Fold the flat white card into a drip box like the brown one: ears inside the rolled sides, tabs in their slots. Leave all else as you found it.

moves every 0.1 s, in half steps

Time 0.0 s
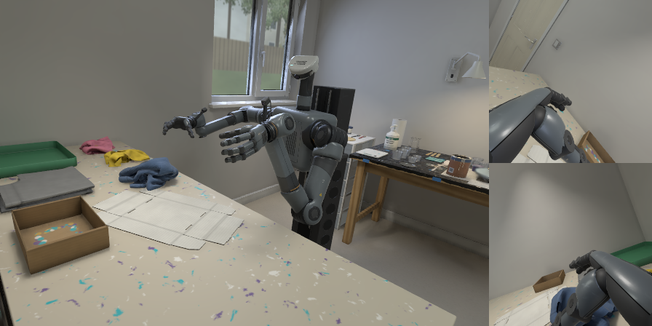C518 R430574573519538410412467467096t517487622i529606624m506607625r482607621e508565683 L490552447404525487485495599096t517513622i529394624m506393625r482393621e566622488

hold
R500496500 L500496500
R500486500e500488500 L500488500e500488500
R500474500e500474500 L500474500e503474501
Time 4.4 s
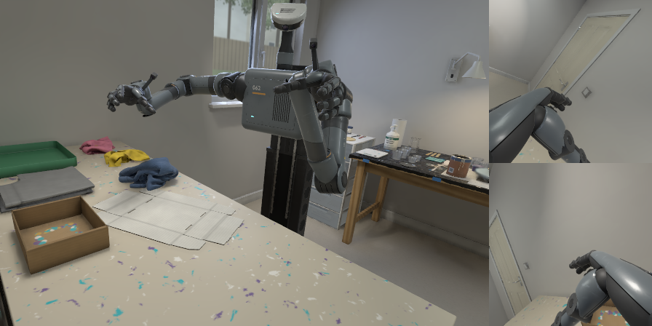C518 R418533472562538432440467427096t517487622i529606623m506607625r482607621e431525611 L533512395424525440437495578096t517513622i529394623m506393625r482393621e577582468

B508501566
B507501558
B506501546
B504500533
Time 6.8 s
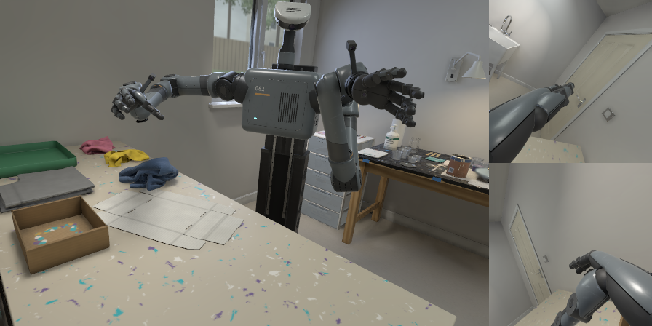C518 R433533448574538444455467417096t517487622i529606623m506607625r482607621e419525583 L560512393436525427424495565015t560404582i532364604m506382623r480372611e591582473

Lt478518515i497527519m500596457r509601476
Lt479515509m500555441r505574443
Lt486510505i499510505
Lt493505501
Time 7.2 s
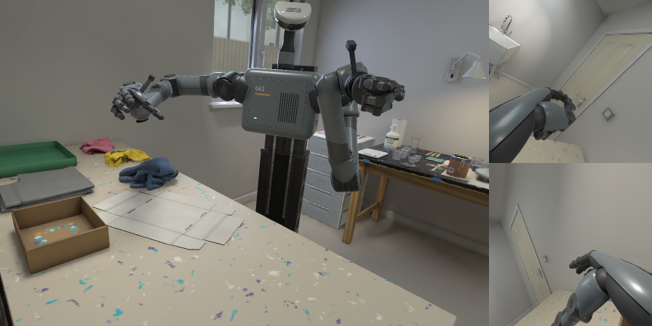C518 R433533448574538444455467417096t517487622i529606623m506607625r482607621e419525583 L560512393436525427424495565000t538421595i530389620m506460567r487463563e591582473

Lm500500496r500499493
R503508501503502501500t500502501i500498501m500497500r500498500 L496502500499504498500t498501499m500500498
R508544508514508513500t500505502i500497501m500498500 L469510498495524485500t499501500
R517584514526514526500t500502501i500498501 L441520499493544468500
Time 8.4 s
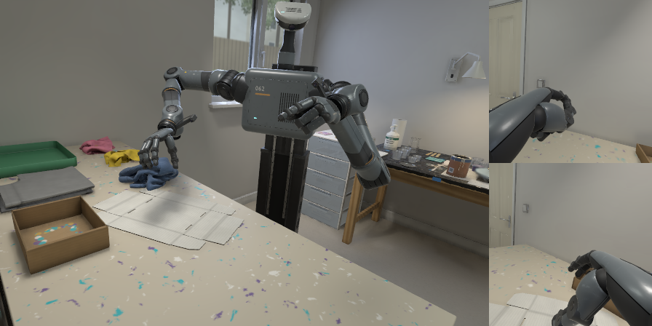C518 R442578464525584451451468419081t517499624i528595625m506596625r483595621e422517589 L524534407424564487520541589000t535423594i530390621m506460565r487462560e614578476

R524534546499504529500i500496500m500495500r500495500 L427572558479556466500
R527516547496502526500t500505500i500495500m500495500r500495500 L426576560479556467500
R530508548493500525500t500504500m500495500r500496500 L427578564479554467500
R531508547489500524500t500505500i500496500m500495500r500495500e542538556 L432580564480550469500
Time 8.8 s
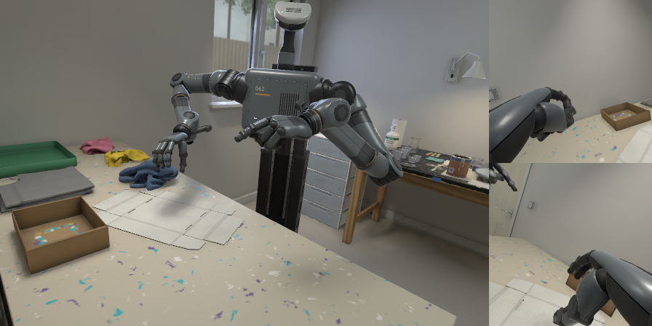C518 R447582473509585449457457421070t517504624i528590625m506590625r484590621e428523597 L511549419438578502557544569000t535423594i530390621m506460565r487462560e620572472

R534512548485498522500i500495500m500495500e558548564 L432582564481548471500
R536514548483496516500t500505500i500497500m500499500r500495500e579556573 L432584564481546476500
R536520548480496513500t500517499i499491500m500495500e593552573 L434584563483544477500
R536526548481496511500t499504500i500497500r500496500e568520551 L437584560483542477500
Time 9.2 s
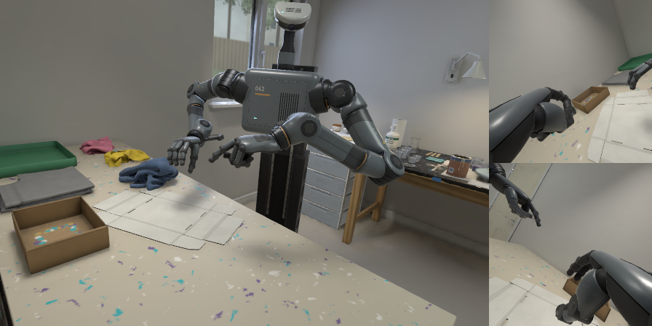C518 R455585484496577437466440428053t517515623i527583625m506585625r484584621e444534612 L496570435458590509586537535000t535423594i530390621m506460565r487462560e617569466

R534536544482494508500t500501500i500496500m500495500r500497500e525492522 L434586559484540479500
R529540537483494505500t500496500e496486502 L431588558487538480500
R516528521489496500500 L426584556487538480500
Ri500499500 L424580557487538480500
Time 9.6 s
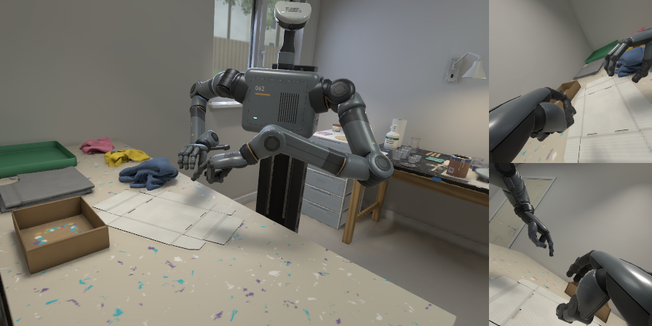C518 R460591490495570429470431434052t517513623i527582625m506581625r484582621e447533615 L484586446473596509596526508000t535423594i530390621m506460565r487462560e605569459

R500502500 L423574555485534480500
L424568550486532482500
L433558542489526485500
L447550529493518488500
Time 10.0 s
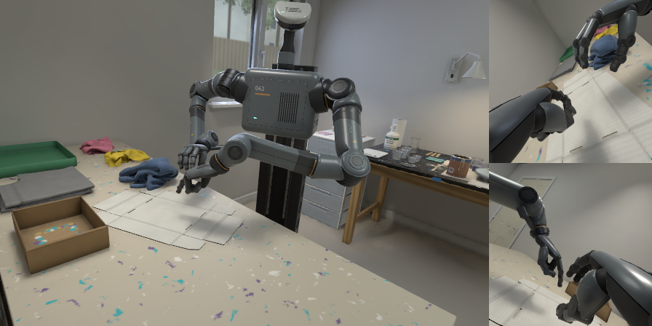C518 R460591490496571429470432434052t517513623i527581625m506581625r484582621e447532614 L468603458490599503598511481000t535423594i530390621m506460565r487462560e586568455

L468552516495510493500
L484556509497506499500
L495540504
hold
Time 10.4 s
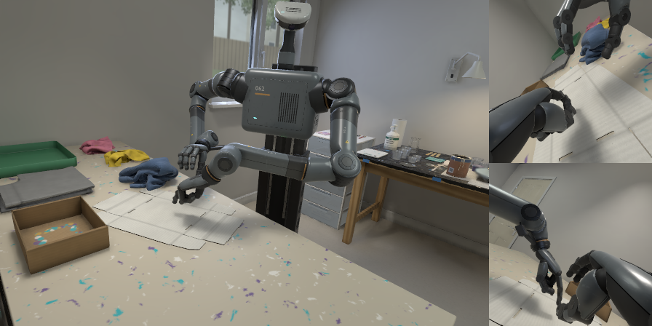C518 R460591490496571429470432433052t517513623i527581625m506581625r484582621e446532614 L464612459492600502597509477000t535423594i530390621m506460565r487462560e580569456

L500500500
hold
L500500500
L502512499501500508500
L502528499503500516500
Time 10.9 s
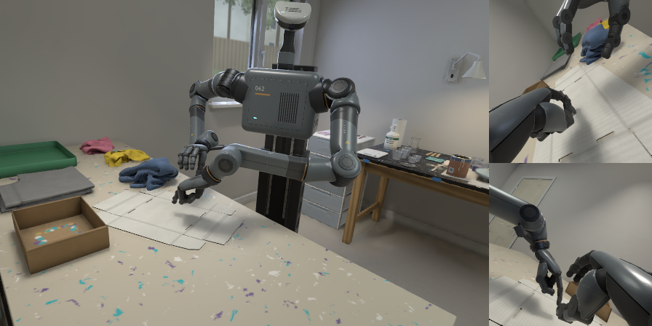C518 R460591490496571429470432433052t517513623i527581625m506581625r484582621e446532614 L464613459489599502597511477000t535423594i530390621m506460565r487462560e581570457

L503538501504500520500
L501538502504500520500
L500536500503500518500
L500534500504500514500
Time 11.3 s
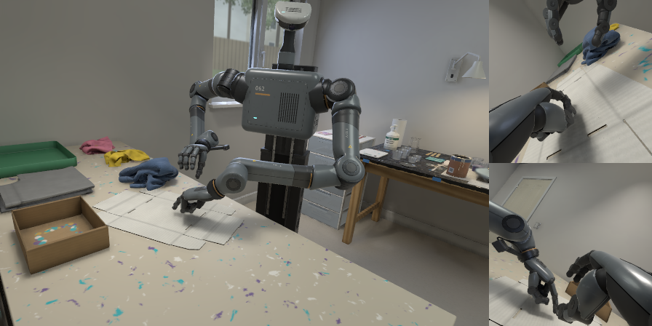C518 R460591490496571429470432433052t517513623i527581625m506581625r484582621e446532614 L464620460477597505594524478000t535423594i530390621m506460565r487462560e586574461

L500530500501500508500
L501524502
L501522502
L502522499
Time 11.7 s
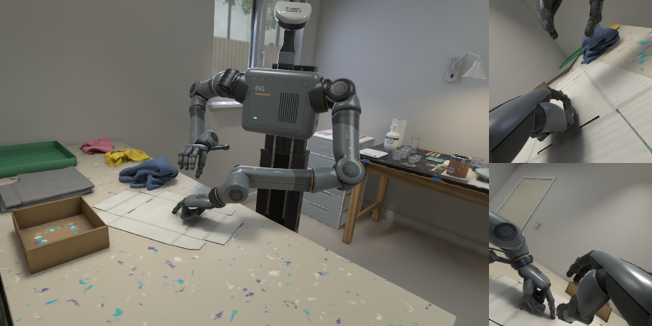C518 R460591490496571429470432433052t517513623i527581625m506581625r484582621e446532614 L464626460471595506593530478000t535423594i530388620m506460565r487462560e586575463

L508522494501500497500
R501502497 L517518488
R518508490 L533514475
R540516481 L551512461
